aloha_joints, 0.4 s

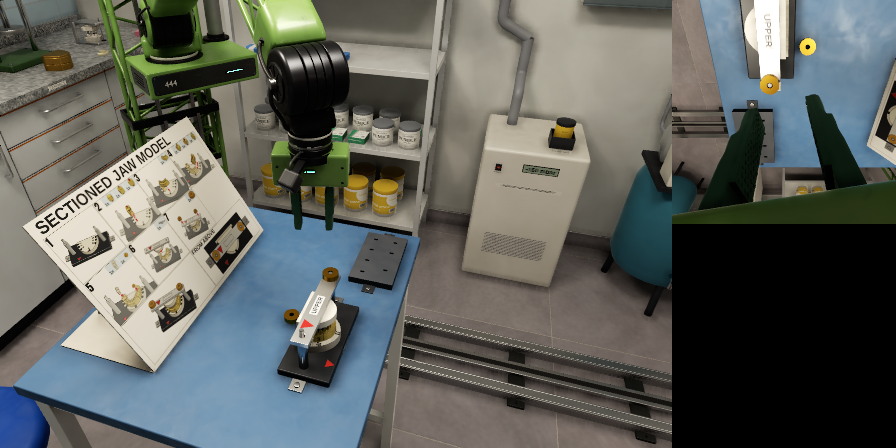R joints 8 57 69 0 55 31, 1053 -146 1066, 0 0 -100, -64 -77 0, 38. Torso joints 816. Base. Camera 1589 -490 1513, -66 48 -57, 59 81 -1
[0.147, 0.989, 1.199, 0.005, 0.953, 0.540, 0.37, 0.816, 0.000, 0.000, 0.000]

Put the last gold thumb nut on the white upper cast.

[0.157, 1.000, 1.204, 0.006, 0.939, 0.220, 0.37, 0.816, 0.000, 0.000, 0.000]
